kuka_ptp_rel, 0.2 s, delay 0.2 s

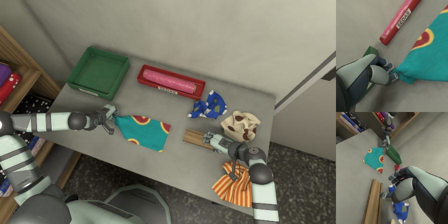R joints 146 67 40 99 36 -48 -104, 474 -268 149, 8 24 -97, 33 91 26, 39, tips 12 14 105, 18 66 105, 3 66 106, -11 65 102. L joints 135 44 48 126 55 18 -15, 488 203 55, 4 0 -100, -100 0 -4, 1, tips 14 -34 103, 19 -48 105, 4 -48 105, -11 -43 102. Torso joints 592. Base. Camera 220 -182 957, 39 15 -91, 34 -94 -1

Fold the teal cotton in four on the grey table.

R: GRIP(39.6)
L: PTP_REL {A1 0.93, A2 -0.70, A3 0.53, A4 -0.16, A5 0.62, A6 -1.26, A7 0.80}
L: GRIP(0.0)
